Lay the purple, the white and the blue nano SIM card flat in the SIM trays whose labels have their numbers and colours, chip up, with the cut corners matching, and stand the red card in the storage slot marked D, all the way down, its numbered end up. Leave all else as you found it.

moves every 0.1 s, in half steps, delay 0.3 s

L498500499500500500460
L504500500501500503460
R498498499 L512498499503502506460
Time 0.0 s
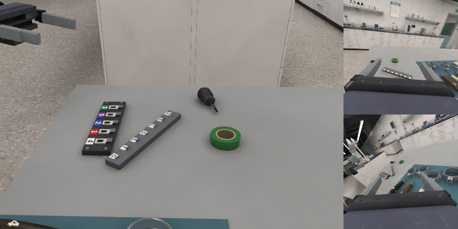C530 R446550284564519575566536434110e349489231 L446543404596512474474496404110e379484363

L527504496507506513460
L543514496511508522460
L556530496513508527460
L564546495515510531460
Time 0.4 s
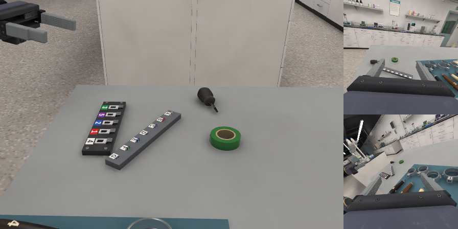C530 R446550284564519575566536434110e350489231 L448544404595516473473497404080e379484362

L566558494514510533469
L566562494516510533500
L565566496516510533500
L564566495516510533500
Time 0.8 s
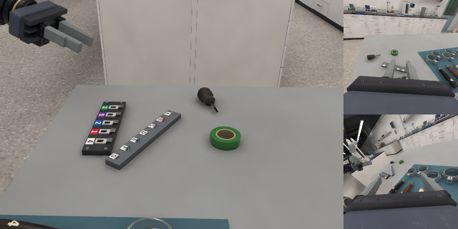C530 R446550284564519575566536434110e349489231 L461551403587538469466500406023e378484365

L566568494515512535500
L566568494516512533500
L565566496517510532500
L561564496515508531500
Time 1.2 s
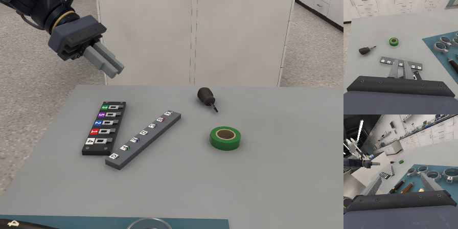C530 R446550284564519575566536434110e349489231 L475565402572561468458501409013e381486378

L555564495515508528500
L540560496511506522500
L522546498507504513500
L507528499
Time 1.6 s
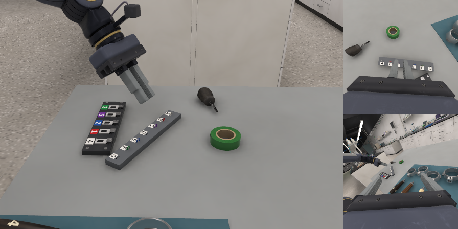C530 R446550284564519575566536434110e349489231 L489580401553579470451500413013e390494397

L498514499502500501500
hold
L498500499
hold
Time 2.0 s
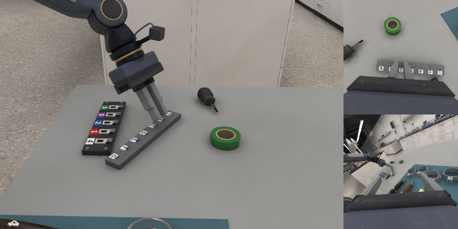C530 R446550284564519575566536434110e349489231 L494589401545585472448500414013e400501403

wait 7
L496496498
hold
L496496500
hold
hold
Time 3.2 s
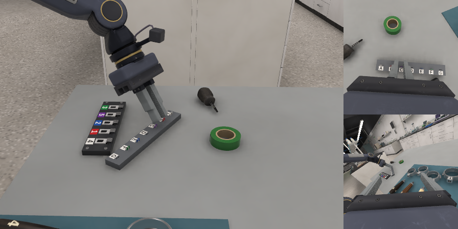C530 R446550284564519575566536434110e349489231 L494589401545585473448500414013e400501404

hold
L496502498
L493504496
L493506496
L493506496
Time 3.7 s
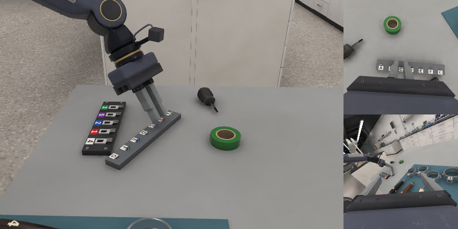C530 R446550284564519575566536434110e349489231 L493589401545585473448500414013e400501403

L495508497
L498510499
L498510499
L498506499
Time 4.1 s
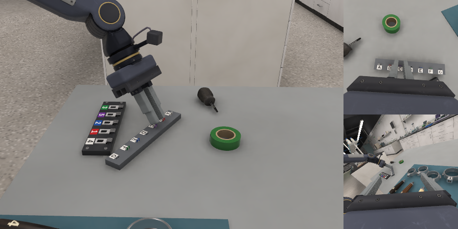C530 R446550284564519575566536434110e349489231 L493591400545585473449500414013e400501403

Le498506508
hold
hold
L498498499500500500497
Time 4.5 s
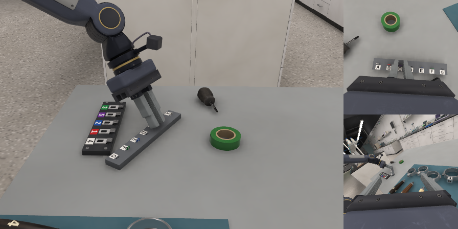C530 R446550284564519575566536434110e349489231 L493593400545585473448500414013e400501404

L498498499500500500496
hold
hold
L496502500500500500497
hold
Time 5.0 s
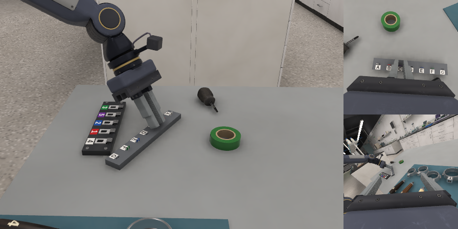C530 R446550284564519575566536434110e349489231 L493593400545585473448500414013e400502405

hold
hold
L498500499500500500506
hold
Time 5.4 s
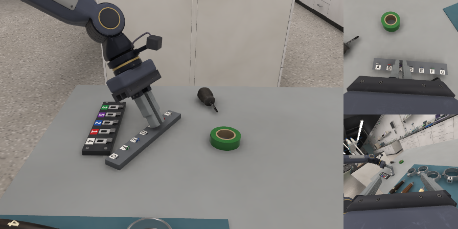C530 R446550284564519575566536434110e349489231 L493593400545585473448500414008e400502405

hold
hold
hold
hold
L498498499
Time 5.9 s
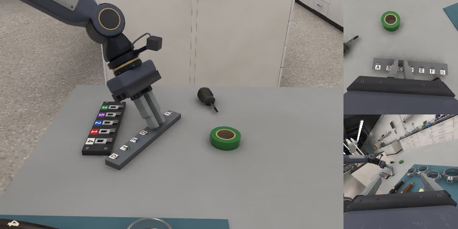C530 R446550284564519575566536434110e349489231 L493593400545585473448500414014e400502405

L498500499500500500497
hold
L498498499
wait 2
L498498499500500500497
hold
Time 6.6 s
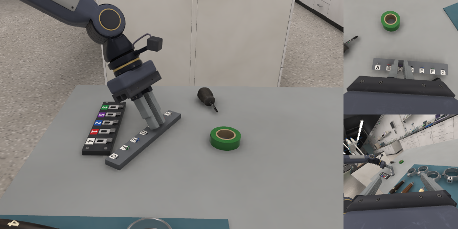C530 R446550284564519575566536434110e349489231 L493593400545585473448500414011e400502405

hold
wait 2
L498490499501500498496
L498480499
L498472499500500500500
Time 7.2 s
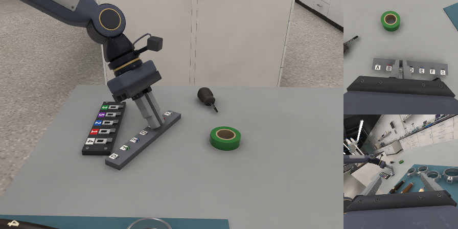C530 R446550284564519575566536434110e349489231 L493593400545585473448500414008e400502405

L496470500500500500509
L489472503501496503500
L482478509502490505500
L467488514503484508500
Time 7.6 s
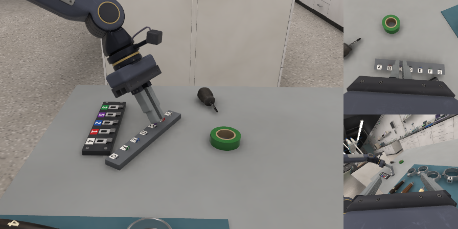C530 R446550284564519575566536434110e349489231 L493589400545585473449500414008e399501404

L455496521503478511500
L448498525504472514500
L445500527505470516500
L445500527505470516500
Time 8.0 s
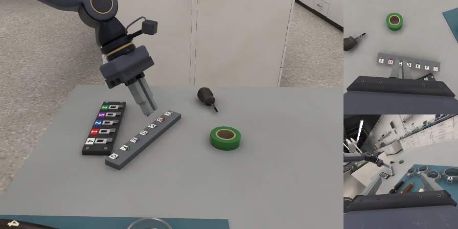C530 R446550284564519575566536434110e349489231 L488586402544587478456499410008e396497400

L445500527505470516500
L443502526505470516500
L446506526503472515500
L457512521502478513500
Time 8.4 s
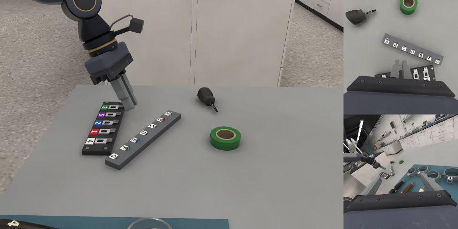C530 R446550284564519575566536434110e349489231 L478586407538592488475498403008e391493394

L469514515503484508500
L483512507502492505500
L492508503
hold
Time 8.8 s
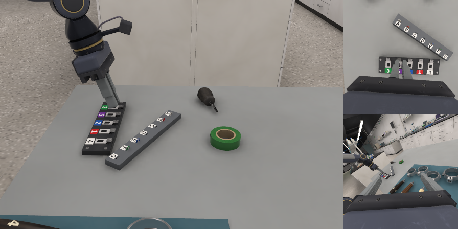C530 R446550284564519575566536434110e349489231 L467588413530596498495499400008e388491390

hold
hold
hold
hold
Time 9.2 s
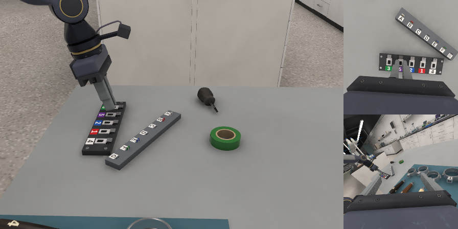C530 R446550284564519575566536434110e349489231 L465590414527596499498500400008e388491390

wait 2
L501506498
L503512499
L500510500
L500506500501500498500
L501502498501500494500
L503502499499500488500
L504500497499500488500
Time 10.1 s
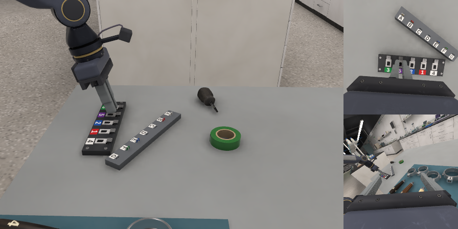C530 R446550284564519575566536434110e349489231 L466592414527596499498500400008e389492392

L503502499499500488500
L503502499500500487500
L500504500499500488500
L498504499499500493500
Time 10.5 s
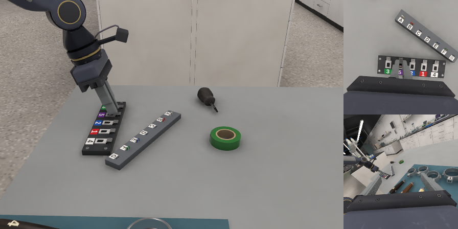C530 R446550284564519575566536434110e349489231 L467592414533594499498500400009e388491391

L496504500
L494502499
L494500499
L494500499
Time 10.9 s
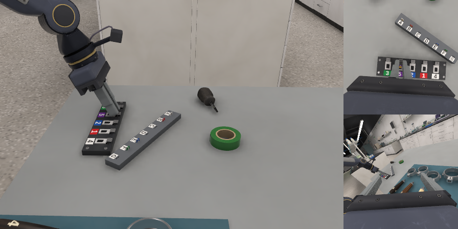C530 R446550284564519575566536434110e349489231 L467593414541591499498500400009e387491390

hold
hold
hold
hold
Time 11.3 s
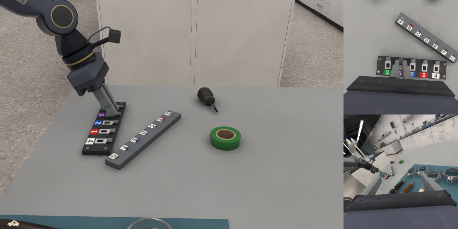C530 R446550284564519575566536434110e349489231 L467593414541591499498500400008e387491390

L498500499
L498500499500500500510
L498500499500500500505
hold
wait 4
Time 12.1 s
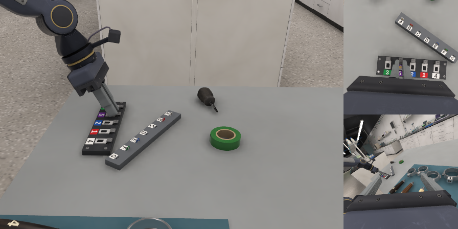C530 R446550284564519575566536434110e349489231 L467593414541591499498500400008e387491390

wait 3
L496494498
L498488499
L507480499500504500500
L519476499499508497500
L537480499498516495500
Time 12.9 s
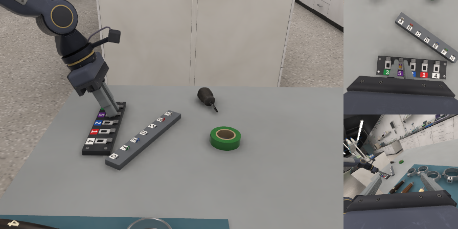C530 R446550284564519575566536434110e349489231 L466593414541591499498500400013e386490390

L552484500498522495500
L564490500499528493500
L566494499497530492500e534530547
L567498497497530492500
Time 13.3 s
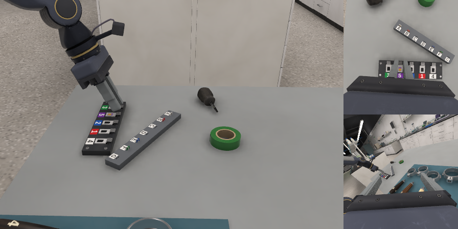C530 R446550284564519575566536434110e349489231 L469589414542591497494500400013e387491390

L568498500497530492500
L569500498498530490500
L564504500498528490500
L549508497499524493500
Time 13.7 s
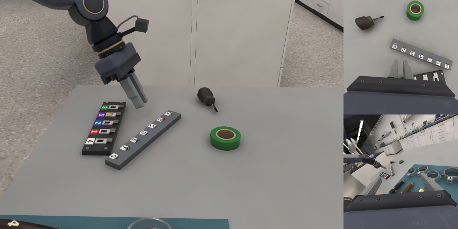C530 R446550284564519575566536434110e349489231 L485588414545588485471499404013e395497400

L535510498498516495500
L518508500499508497500
L504504500
L499500497
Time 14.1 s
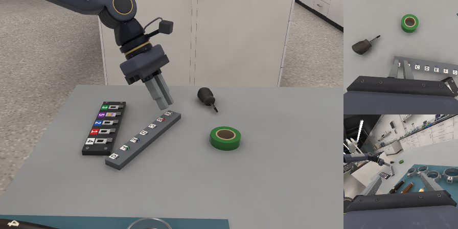C530 R446550284564519575566536434110e349489231 L497589414545586476453500411013e404506408

hold
hold
hold
hold
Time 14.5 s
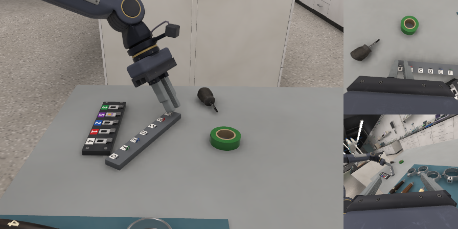C530 R446550284564519575566536434110e349489231 L501591413545585473448500414013e406508410

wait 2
L497504501
L497508501
L498510499
L496506498
hold
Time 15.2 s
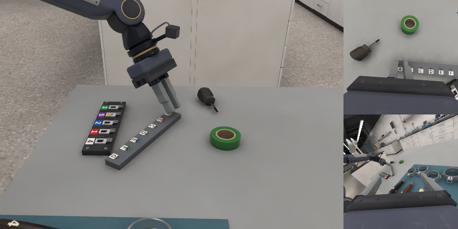C530 R446550284564519575566536434110e349489231 L501592414545585473449500414013e406508410

hold
L498498499
L498498499500500500497
L498498499500500500496
hold
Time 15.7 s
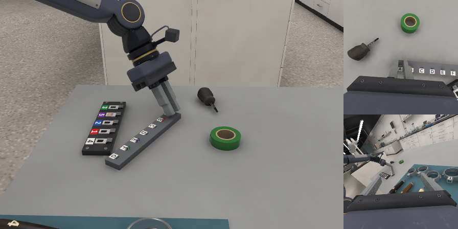C530 R446550284564519575566536434110e349489231 L501593413545585473449500414013e407509410

hold
L498498499500500500497
hold
hold
hold
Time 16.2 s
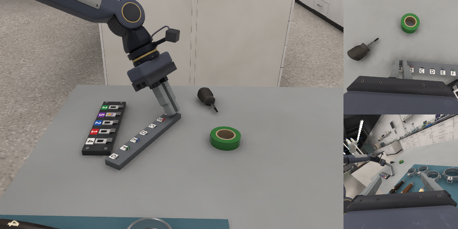C530 R446550284564519575566536434110e349489231 L501593413545585473449500414009e407509410

hold
Le507492486
Le516484474
Le518484471
Le518486471
Le519488469
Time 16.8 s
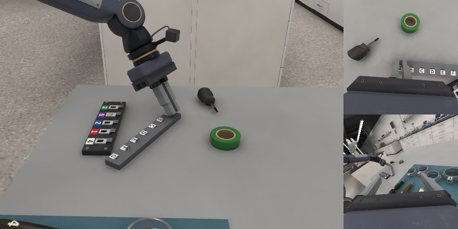C530 R446550284564519575566536434110e349489231 L501593414545585473449500414008e407508409

Le519490469
Le518490471
Le519492472
Le520492470
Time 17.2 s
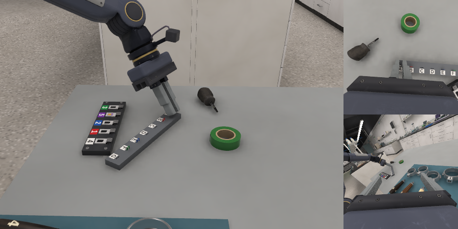C530 R446550284564519575566536434110e349489231 L501593413545585473449500414008e411505403

Le521494468
Le524496467
Le524498467
Le524498467
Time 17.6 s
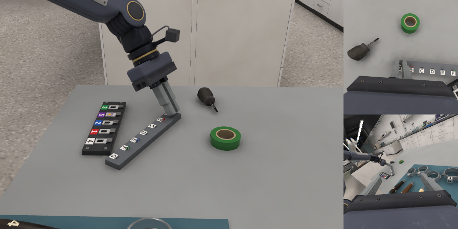C530 R446550284564519575566536434110e349489231 L501593413545585473449500414008e415503397

Le525500466
Le528502465
Le529506463
Le529508463
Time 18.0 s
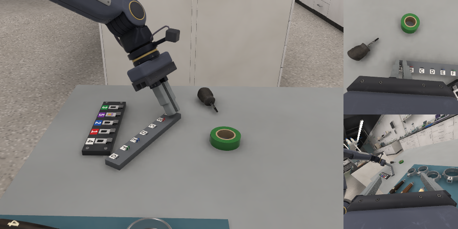C530 R446550284564519575566536434110e349489231 L501593413545585473449500414008e420503390

L498494499e518504474
L498488499
L497482501
L498476499
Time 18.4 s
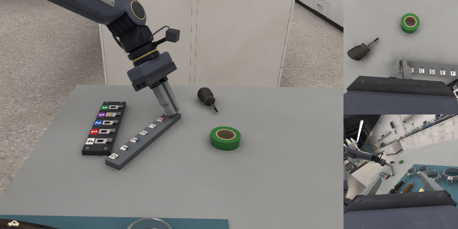C530 R446550284564519575566536434110e349489231 L501593413545585473449500414008e426504382

L492474494500498500500
L481478485501494503500
L464486474503486506500
L448494461503480511500
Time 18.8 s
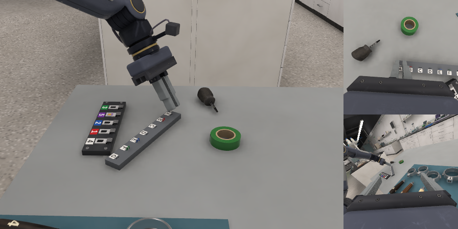C530 R446550284564519575566536434110e349489231 L501589413545585473449500414008e426503380

L437498453504474514500
L431500450503472515500
L428500448505470516500
L430500449505470516500
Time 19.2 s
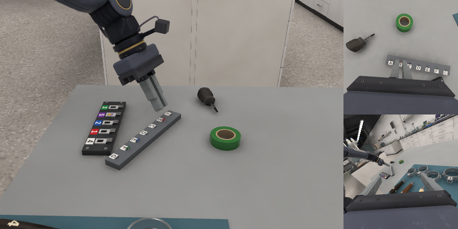C530 R446550284564519575566536434110e349489231 L493587407543588480459499409008e418496376

L432502448503472515500
L433506451503472515500
L437508456504476514500e471488439
L452512466503482511500
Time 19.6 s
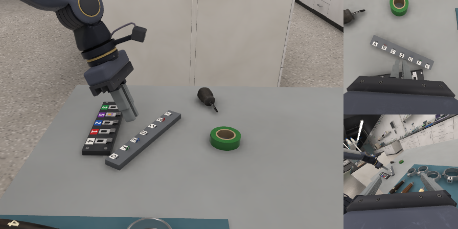C530 R446550284564519575566536434110e349489231 L478587396536593491480498402008e403488370

L468512479503488508500
L484510492
L495506497501498503500
hold
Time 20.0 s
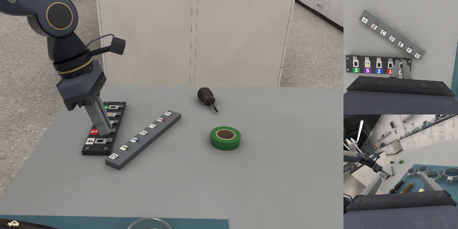C530 R446550284564519575566536434110e349489231 L466590387529596499497500400008e396485359

L498498499500500500500
hold
hold
hold
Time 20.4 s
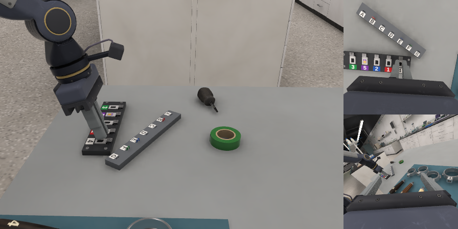C530 R446550284564519575566536434110e349489231 L465591387527596500498500400008e396486356

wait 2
L499504502
L499506502
L502506501500500496500
L504502500499500488500
L504500500500500487500
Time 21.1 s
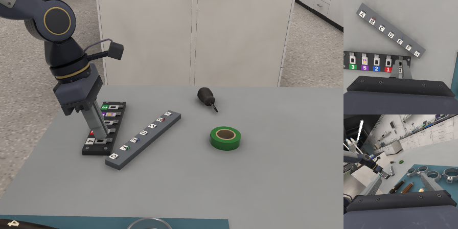C530 R446550284564519575566536434110e349489231 L465591387527596500498500400008e396486357

L503502499500500487500
L503504499499500488500
L500506500499500488500
L498508499
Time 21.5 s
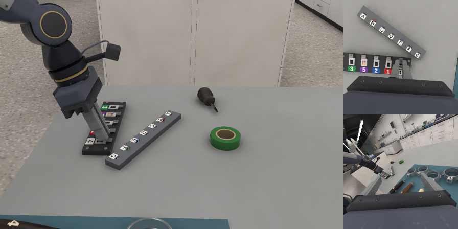C530 R446550284564519575566536434110e349489231 L466592387532595499498500400008e395485359

L496506500499500497500
L493504501
L491502500
hold
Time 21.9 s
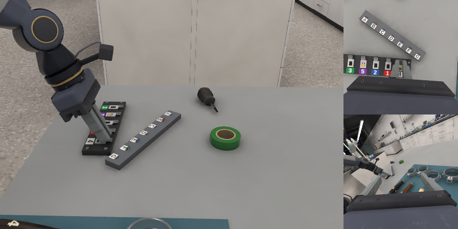C530 R446550284564519575566536434110e349489231 L467593387540592500498500400008e392485364

hold
hold
hold
hold
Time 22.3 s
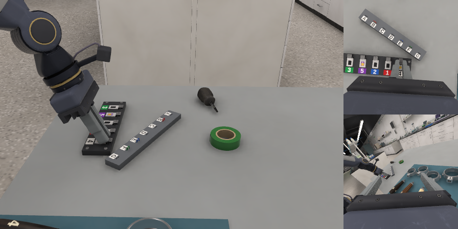C530 R446550284564519575566536434110e349489231 L466593387541591499498500400008e391485365

hold
L498500499500500500506
hold
hold
hold
L498500499
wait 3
L498494499
L498488499
L503482499500504500500
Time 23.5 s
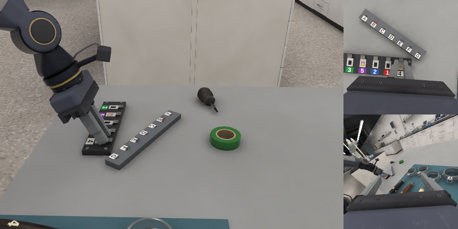C530 R446550284564519575566536434110e349489231 L466593387541591500498500400014e391485364

L509478500499508497500
L518480500497516496500
L527484501498524495500
L532492499499528493500
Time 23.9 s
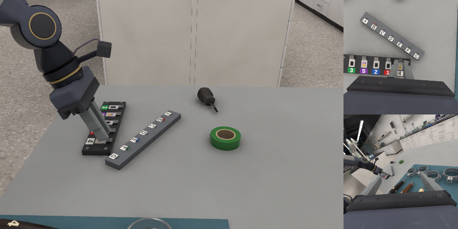C530 R446550284564519575566536434110e349489231 L467591387541591499496500400014e390485363

L535494498497530492500
L534496500496530491500
L535498498497530492500
L533500497497530492500
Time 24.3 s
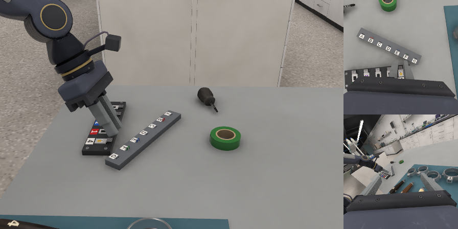C530 R446550284564519575566536434110e349489231 L472588386543590491481500402014e390486372

L533504497497528492500
L525508500497522492500
L516510499498516495500
L509508500499510497500
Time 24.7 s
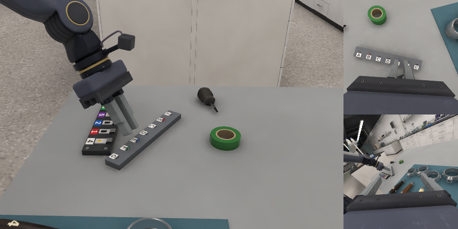C530 R446550284564519575566536434110e349489231 L480588386545587480460499408014e397488375

L503506499
L498502499
hold
hold
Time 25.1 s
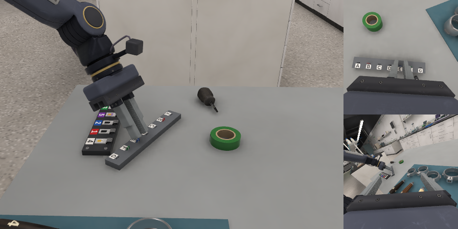C530 R446550284564519575566536434110e349489231 L485591386545585472448500415014e405490375

hold
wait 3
L497504501
L497510501
L498510499
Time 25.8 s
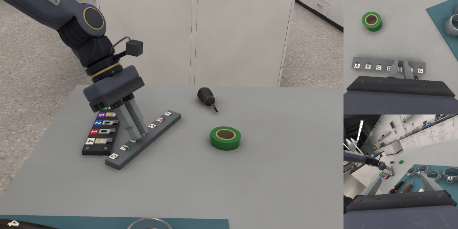C530 R446550284564519575566536434110e349489231 L485591386545585472448500414014e405490375

L498506499
hold
hold
L498498499500500500497
